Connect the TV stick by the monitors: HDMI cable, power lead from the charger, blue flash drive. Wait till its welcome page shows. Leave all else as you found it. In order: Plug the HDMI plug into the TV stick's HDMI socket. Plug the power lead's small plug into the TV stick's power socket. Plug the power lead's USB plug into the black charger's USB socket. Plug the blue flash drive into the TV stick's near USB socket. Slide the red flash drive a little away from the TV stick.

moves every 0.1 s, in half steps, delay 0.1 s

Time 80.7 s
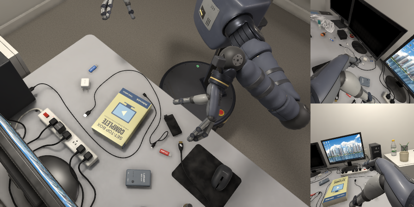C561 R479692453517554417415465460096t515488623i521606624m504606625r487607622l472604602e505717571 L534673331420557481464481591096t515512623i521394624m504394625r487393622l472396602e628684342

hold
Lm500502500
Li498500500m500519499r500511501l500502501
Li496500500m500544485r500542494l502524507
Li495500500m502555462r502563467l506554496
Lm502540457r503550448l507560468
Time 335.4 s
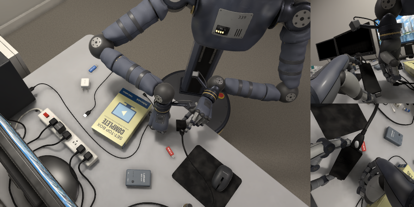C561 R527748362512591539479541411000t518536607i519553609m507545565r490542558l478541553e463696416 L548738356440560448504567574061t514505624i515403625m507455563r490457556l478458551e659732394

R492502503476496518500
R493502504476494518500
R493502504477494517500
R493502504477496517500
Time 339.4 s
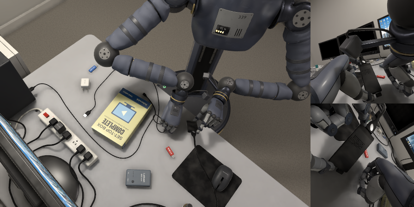C561 R534755361484599502480499402000t517536607i519553609m506545565r490542558l478540553e469696407 L559738355440560448504567574061t515505624i515403625m507455563r490457556l478458551e670728395

Rt500498500i500502500r500500501
Rt500496500i500504500
Rt500494500i499508500m500500502r500500501l500500501
Rt501498500r500498503l501498503
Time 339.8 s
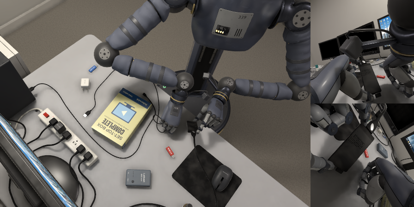C561 R534755361484599502480499402002t516533607i519556609m506544566r490542559l478540553e469696407 L559738355440561448504567574061t514505624i515403625m507455563r490457556l478458551e670728395

Ri499504499m500500506r500499505l501498503
Rt501502499m500500506r500499505l501498503
Rm500500502r500500504l500500502
Rm500500502
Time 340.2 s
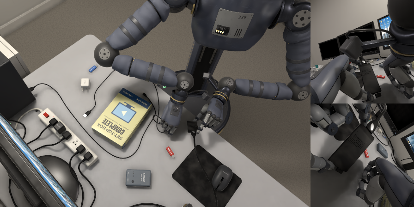C561 R534755361484599502480499402005t517532607i518562608m506543572r490540564l479538557e469696407 L559738355440561448504567574061t514505624i515403625m507455563r490457556l478458551e670728395

Ri500499500m500500502l500500501
Rl501500502
Lt502466501
Rl500501501
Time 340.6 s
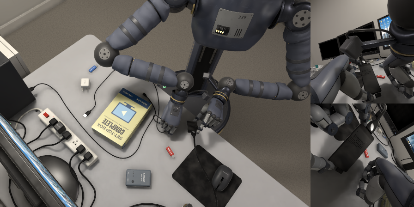C561 R534755361484599502480499402004t518533606i518561608m506543574r490541566l479538559e469696407 L559738355440561448504567574061t514505624i515403625m507455563r490457556l478458551e670728395

hold
hold
hold
hold
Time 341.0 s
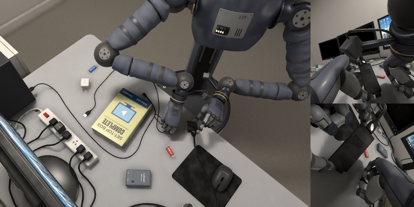C561 R534755361484599502480499402004t518533606i518561608m506543574r490541566l478539559e469696407 L559738355440561448504567574061t514505624i515403625m507455563r490457556l478458551e670728395

hold
R498482501499498494500
R497468502499498487500
R492470503495498477500
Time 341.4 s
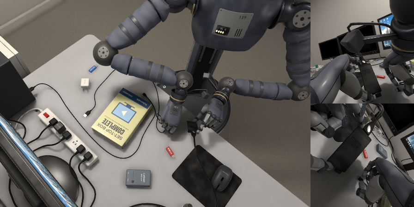C561 R534751361489599502481499402004t518533606i518561608m506543574r490541566l478539559e466694409 L559738355440560448504567574061t514505624i515403625m507455563r490457556l478458551e670728395

R490480504495498470500
R489486505497498469500
R492486503495496470500
R494488501496496474500
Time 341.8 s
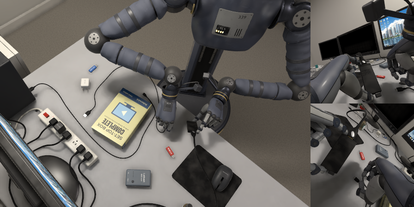C561 R533748361511599498483500401004t518533606i518561608m506543574r490541566l478539559e458688420 L559738355440561448504567574061t514505624i515403625m507455563r490457556l478458551e670728395

R495490503497498481500
R497494502498500489500
hold
hold
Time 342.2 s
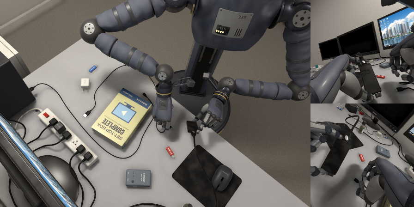C561 R532746362520598497484500401004t518533606i518561608m506543574r490541566l478539559e455686425 L559738355440561448504567574061t514505624i515403625m507455563r490457556l478458551e670728395

hold
hold
hold
hold
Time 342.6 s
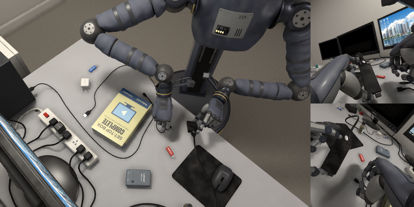C561 R532746362520598497484500401004t518533606i518561608m506543574r490541566l478539559e455686425 L559738355440561448504567574061t514505624i515403625m507455563r490457556l478458551e670728395

hold
hold
hold
hold
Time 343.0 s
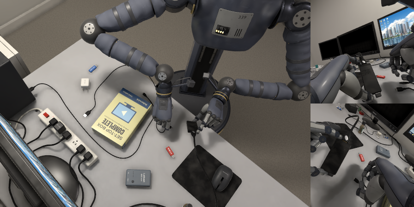C561 R532746362520598497484500401004t518533606i518561608m506543574r490541566l478539559e455686425 L559738355440561448504567574061t514505624i515403625m507455563r490457556l478458551e670728395

hold
hold
hold
hold
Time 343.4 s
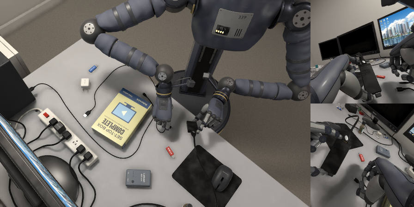C561 R532746362520598497484500401004t518533606i518561608m506543574r490541566l478539559e455686425 L559738355440561448504567574061t514505624i515403625m507455563r490457556l478458551e670728395

hold
hold
hold
hold
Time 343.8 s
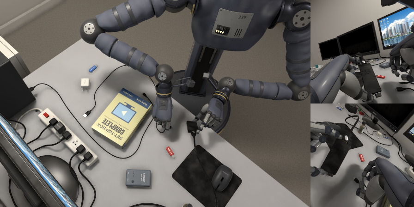C561 R532746362520598497484500401004t518533606i518561608m506543574r490541566l478539559e455686425 L559738355440561448504567574061t514505624i515403625m507455563r490457556l478458551e670728395

hold
hold
Rt500498503i499503504
Rt500488512i497514514
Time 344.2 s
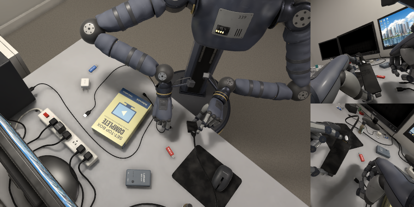C561 R532746362520598497484500401005t518533607i518562609m506543574r490541566l478539559e455686425 L559738355440561448504567574061t514505624i515403625m507455563r490457556l478458551e670728395

Rt501471518i497531517
Rt499465514i497536510
Rt498469505i501527501
Rt497482499i501513498
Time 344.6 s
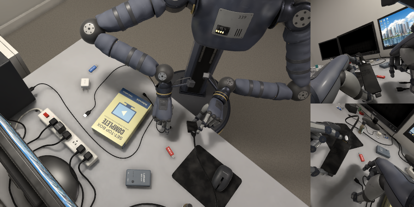C561 R532746362520598497484500401062t517496625i514602625m506543574r490541566l478539559e455686425 L559738355440561448504567574061t514505624i515403625m507455563r490457556l478458551e670728395

Rt498492498
hold
hold
R500502500499502498500t500502501i500494502
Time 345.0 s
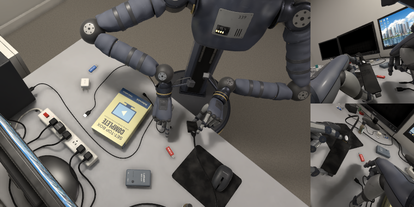C561 R532746362520598497484500401072t515488623i515606624m506543574r490541566l478539559e455686425 L559738355440561448504567574061t514505624i515403625m507455563r490457556l478458551e670728395

R500502500500504496500t500510502i500484502
R500502500500504496500t500512501i500484501
R500502500498504497500t500513501i500489500 Lt503466500
R500502500498506497500t500508500i500490500
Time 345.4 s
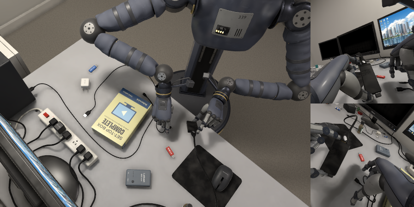C561 R532747361523597495481500402051t515500626i515588625m506543574r490541566l478539559e455686426 L559738355440561448504567574061t515505624i515403625m507455563r490457556l478458551e670728395

R500502500500506496500i500488500
R500502500500506496500t500503498i500489500
R499502498499506494500t500508499i500489499
R499502498499508494500t500511500i500488500 Lt500467500
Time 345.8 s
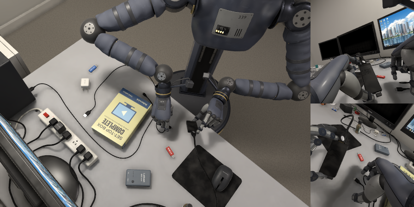C561 R532747361526596493476500403037t515507624i515575626m506543574r490541566l478539559e455687427 L559738355440561448504567574061t516505624i515403625m507455563r490457556l478458551e670728395

R500502500497508495500t500512500i500495500
R502502499497508495500t500511500i500495500e501512509
R503500498499506494500t500510500i500497500e504526518
R509500499499504494500t500510500e514556534
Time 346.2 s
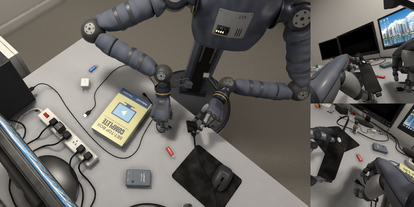C561 R533747361530595490471499404019t515521624i515567626m506543574r490541566l478539559e456690429 L559738355440561448504567574061t516505624i515403625m507455563r490457556l478458551e670728395

R503502501499504494500t500502499i500494499e525580555
R502502499498504497500t500502500i500499500e543600568
R499500498498506497500t500502499i500498499e562612577
R491502501501508497500t501508499i501494499m500500498r500500499l501500499e558586565 Lt499467500
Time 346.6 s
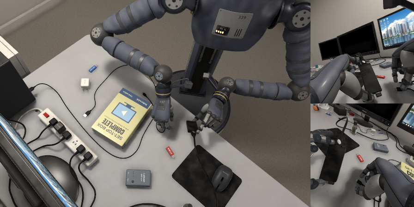C561 R534747360533594488468500405013t515526624i515564625m506543574r490541566l478539559e465711443 L559738355440561448504567574061t516505624i515403625m507455563r490457556l478458551e670728395

R489504502t500501500i499500500m500501500r500499500l501500500e530540536
R494502499497504499500t500503499i500497499m500500499r500500499e510512512
Rt499499501i499505501m500500501r500500501l500500501e504506507
R500498500499502498500
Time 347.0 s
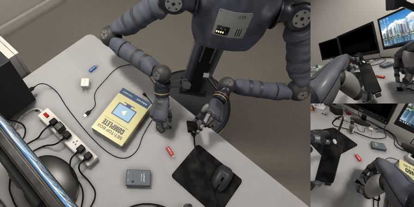C561 R532748360534593487465500406008t516529623i516561624m506544573r490540565l479539559e469716448 L559738355440561448504567574061t514505624i515403625m507455563r490457556l478458551e670728395

R500498500501502497500e509508506
R500500500501502497500e510510508
R500502500
hold
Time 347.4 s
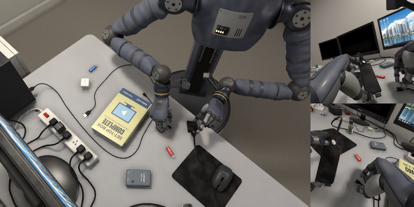C561 R532748360535593487464500407011t515529624i515565626m506544574r490540566l479539560e470718449 L559738355440561448504567574061t514505624i515403625m507455563r490457556l478458551e670728395

hold
R500500500502500499500
R501500497508500495500
R500500496514498489500
R499500494514498482500
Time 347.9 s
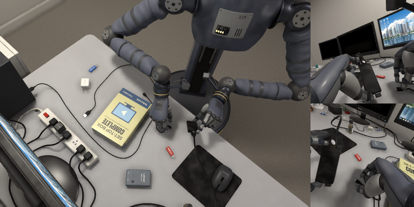C561 R532748360537592489464504407011t515529624i515565626m506544574r490540566l479539560e470717448 L559738355440560448504567574061t514505624i515403625m507455563r490457556l478458551e670728395

R497502495511500476500
R497504499500508474500
R498506504489514474500
R497508507482516478500
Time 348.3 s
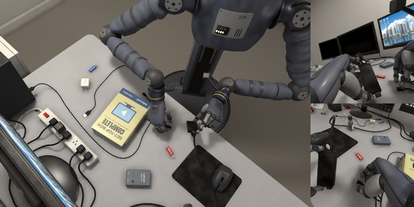C561 R532748359552586495464516408011t515529624i515565626m506544574r490540566l479539560e468715449 L559738355440561448504567574061t514505624i515403625m507455563r490457556l478458551e670728395

R499508506480518484500
R501508506481516493500e537530555
R505508504482512502500e577560563
R506508501486510504500e621582566
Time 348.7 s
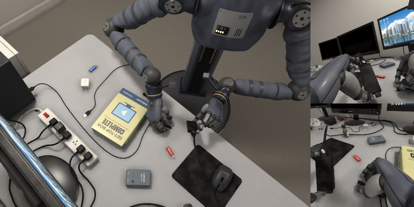C561 R532750360559577475454506411011t515529624i515565626m506544574r490540566l479539560e477722465 L559738355440561448504567574061t514505624i515403625m507455563r490457556l478458551e670728395

R501512502490510504500e639576559 Lt502466501
R498510504e593544536
hold
hold
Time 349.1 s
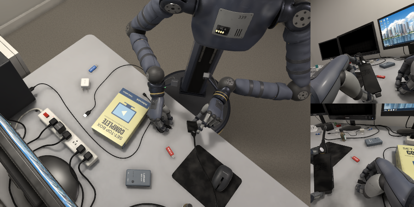C561 R533752360556576467449500414011t515529624i515565626m506544574r490540566l479539560e495732473 L559738355440560448504567574061t515505624i515403625m507455563r490457556l478458551e670728395

hold
hold
hold
R500500500
